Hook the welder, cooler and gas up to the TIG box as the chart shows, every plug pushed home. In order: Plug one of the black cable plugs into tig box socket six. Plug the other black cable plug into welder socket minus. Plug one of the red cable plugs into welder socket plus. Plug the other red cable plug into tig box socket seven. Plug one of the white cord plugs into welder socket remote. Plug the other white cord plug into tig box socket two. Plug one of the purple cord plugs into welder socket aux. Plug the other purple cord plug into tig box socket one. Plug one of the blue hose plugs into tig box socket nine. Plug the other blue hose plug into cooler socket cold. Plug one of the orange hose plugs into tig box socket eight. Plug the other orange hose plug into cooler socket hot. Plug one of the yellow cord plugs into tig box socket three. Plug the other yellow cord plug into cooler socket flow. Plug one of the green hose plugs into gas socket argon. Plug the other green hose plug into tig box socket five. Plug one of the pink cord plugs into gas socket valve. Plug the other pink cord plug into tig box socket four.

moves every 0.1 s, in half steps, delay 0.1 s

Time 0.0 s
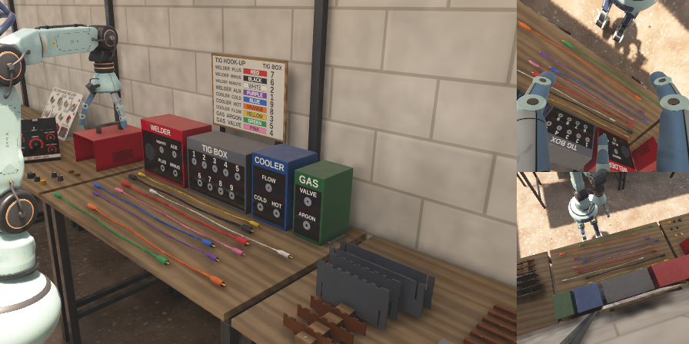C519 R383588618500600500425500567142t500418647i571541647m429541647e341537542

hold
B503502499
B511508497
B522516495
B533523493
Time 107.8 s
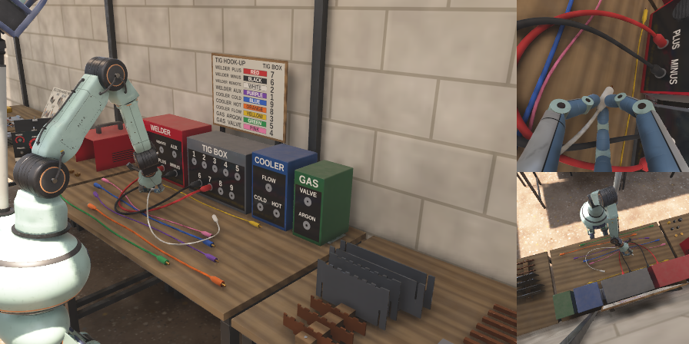C519 R395679703493574567582466546010t500486645i511506645m488507646e379553630

R463428550514528500500
R459442562514532500500
R460460560514532498500t499508496i498499499m508490494
R464470558514530498500t499509496i497499499m510489493
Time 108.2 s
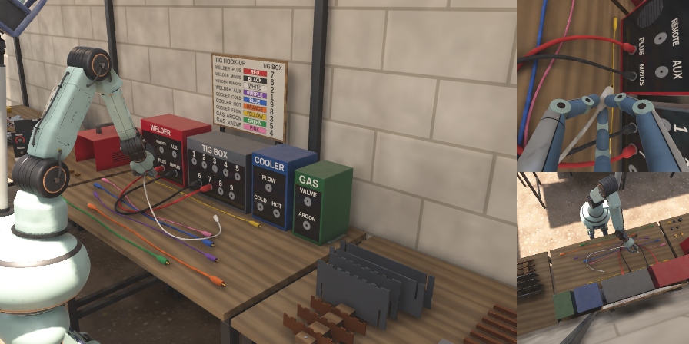C519 R388664713506568573589463527010t500486645i510506645m488507646e368546627

R463474559515530496500t499509496i498499499m509490493
R462476564515534496500t499508496i499500500
R460476567516536494500t499510495i498499499m510490492
R453476574517538493500t499509495i499499500m510490493
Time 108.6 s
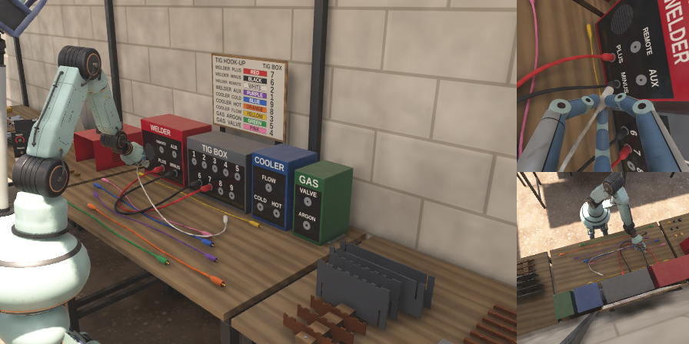C519 R380658726524559577592460502010t500486646i510506645m488506646e359547632

R450478582519542491500t499510495i497498499m511489492
R450490595518544488500t499509495i499499500m510490493
R460506602516544487500t499510495i498498499m511489492
R498528599511532491500t499511494i496497498m512488491
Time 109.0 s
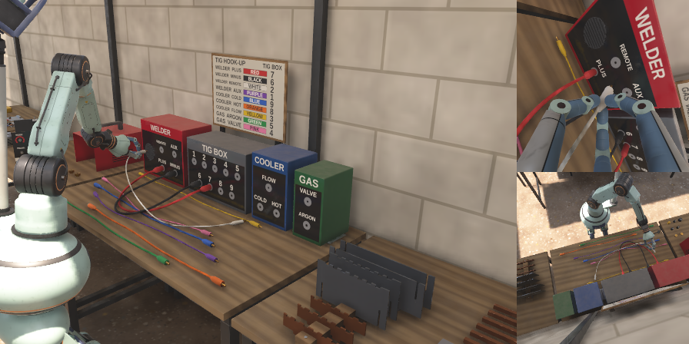C519 R369653745550547573585456470010t500487645i511506645m488506646e346555646

R540542589508518496500t499512494m513488491
R553532564t499512494
R543516540t499512493m513488490
R523506519t499512494
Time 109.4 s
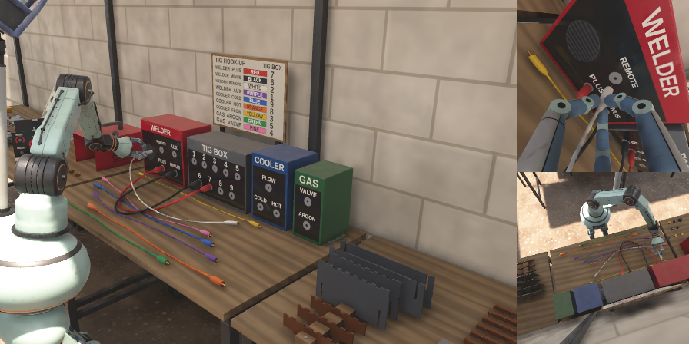C519 R373659764563541566577455454009t500487645i511506645m488506646e342573660

Rt499510495i499499500m511489492
Rt499507497i500499500m509490494
R503500500t499508496
Rt499508496
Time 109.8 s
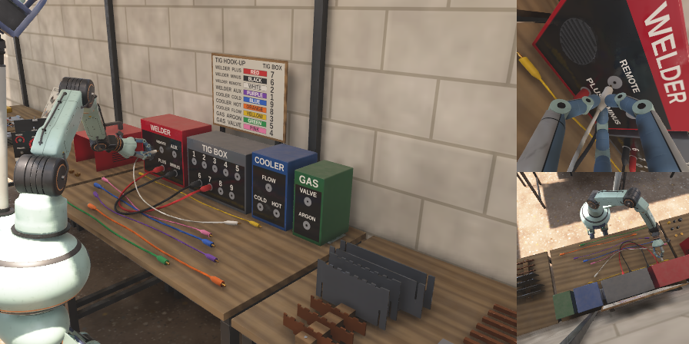C519 R376660766563540566577455454010t500487645i511506645m488506646e344575661

Rt499509495
hold
hold
R505494506500502500500
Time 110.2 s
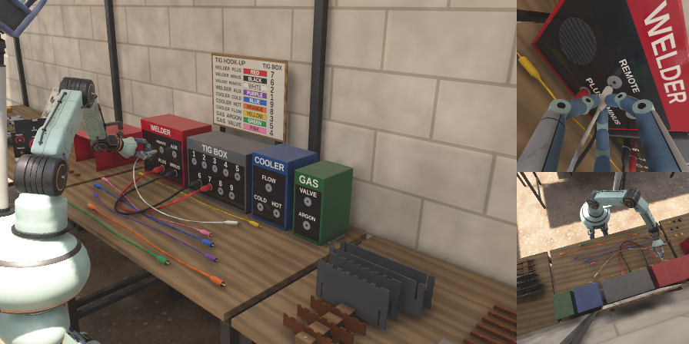C519 R376660766563540566577455454010t500487645i511506645m488506646e344575661

R511490512
R510496510500502500500
R508502506
R505502503
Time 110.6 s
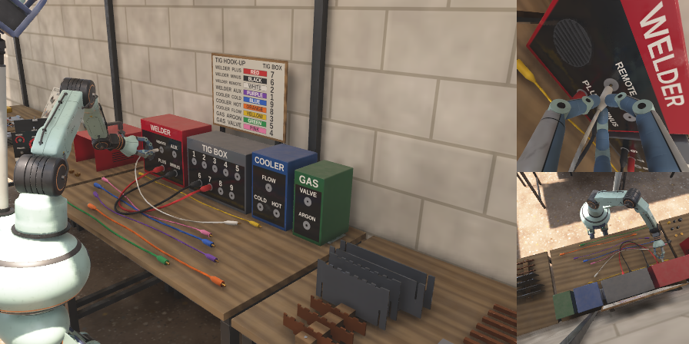C519 R378659768564540565576455453010t500487645i511506645m488506646e344576662

R505500503
R503500502
hold
hold
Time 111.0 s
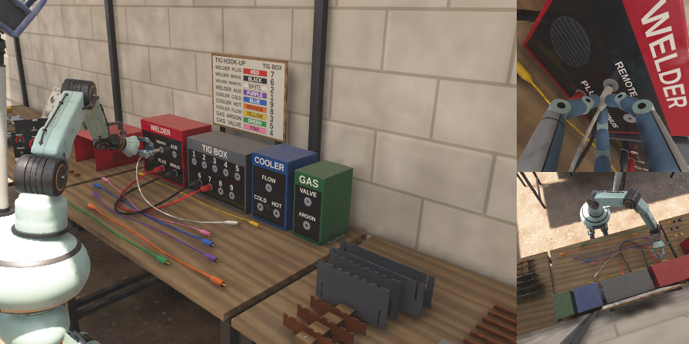C519 R379659769564540565576455453010t500487645i511506645m488506646e345577662

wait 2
R502502504502502497500
R504504508503504495500
R507502510
R512500511t499509495i498499499m511490492
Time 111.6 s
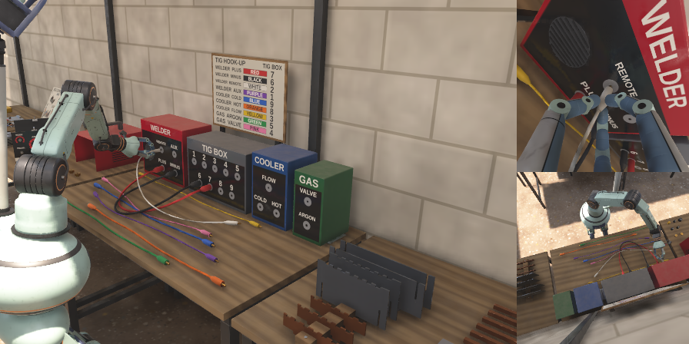C519 R379660769566538565575455451010t500487645i511506645m488506646e344578663

R511500508t499511495i497498498m512489491
Rt499512494i495497497m514489490
Rt499511495i496497498m513489491
Rt499511495
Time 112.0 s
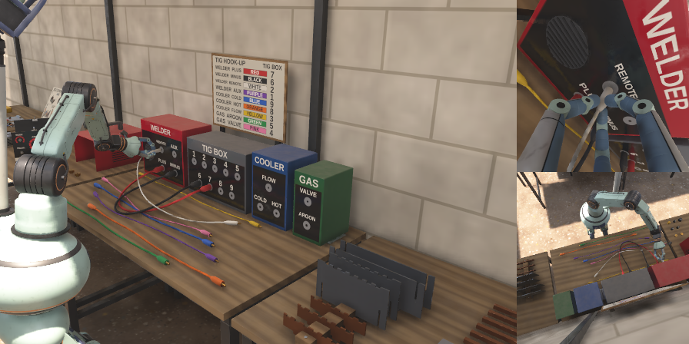C519 R380660770566538565574454451010t500487645i511505645m488505645e345579663

Rt499511495i497498499
hold
Rt499511495
Rt499511495
R507500505t499511495
R513502506t499511495
R517502510t499511495
R521502512t499511494i498498499
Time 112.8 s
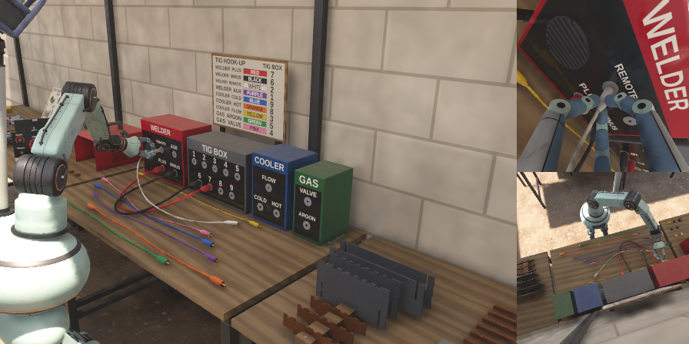C519 R380660770566538565574454451010t500487645i511505645m488505645e345579664

R522502513t499511494
Rt500510496i490495494m514494493
R520502514
hold
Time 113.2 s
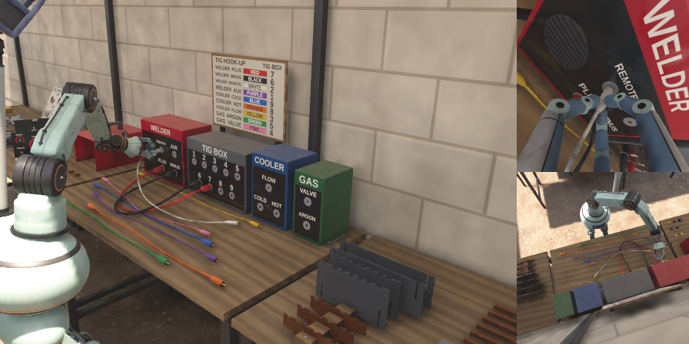C519 R381660771566538565575454452010t500486645i510505644m487505645e345580664

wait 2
R510500507t500505498i495498498m508497497
R502500501t500500499i500500501m501500500
R500502500t500498500i502501500m498501500
R502502501501502498500t500496500i504502500m496502500
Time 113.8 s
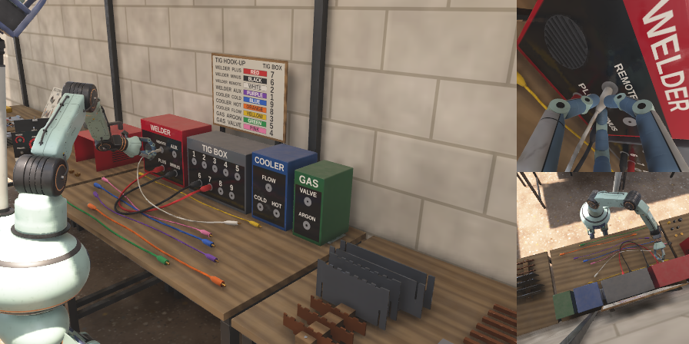C519 R381660770566538565574454451011t500485646i510505644m487506645e345579664

R505502503509502491500
R505504503513500485500
R500504503508498489500t500499500i502501500
Rt500498500i503502501m499502500
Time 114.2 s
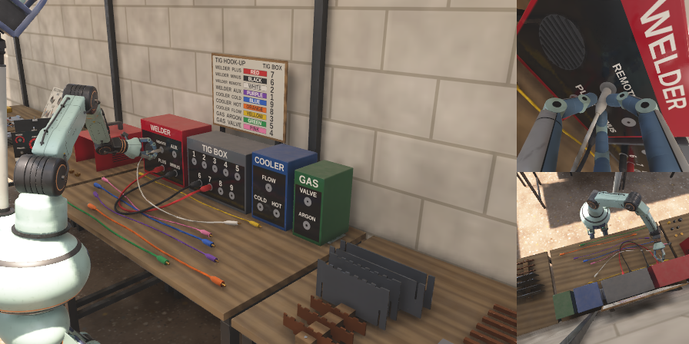C519 R382660771568531566571453448019t500482646i513507644m483507645e344582665

R501500498501500498500t500498501i504503502m499502501
Rt500503501i500501502m503500501
Rt500503501m503500501
Rt500504500i497499501m504499500
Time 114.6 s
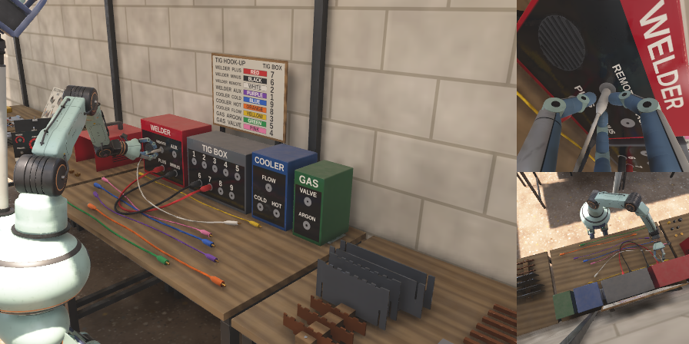C519 R382660771569528567570452448023t500480646i517509646m482509646e344583665

Rt500505500i497498500m504498500
Rt500505500i496498500m504498500
Rt500503500i496498500m500499500
Rt500499499i496498500m500500499
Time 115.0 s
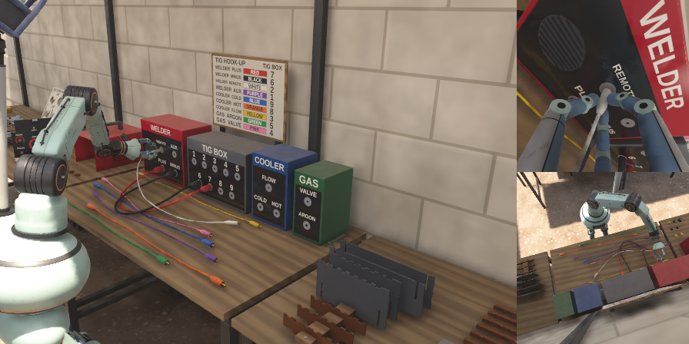C519 R382660771569528567571452448014t500485647i513508646m486508647e344583665

Rt500508496i492495495m510494494
Rt500521489i478487484m526485483
Rt500527484i471483476m532481475
Ri472484477
Rm530481476
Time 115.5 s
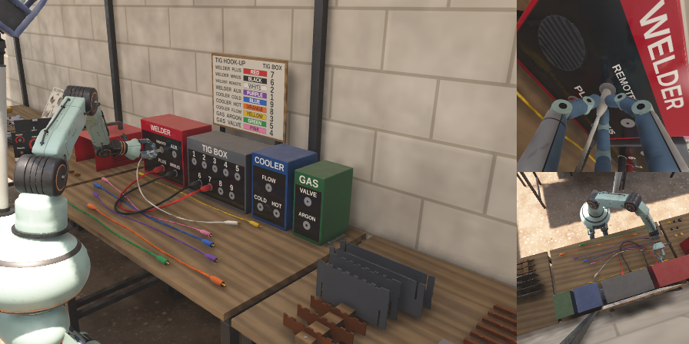C519 R382660771569528567571452448010t500488646i510506645m488508646e344583665

R499500502
hold
R502500501
R505500503
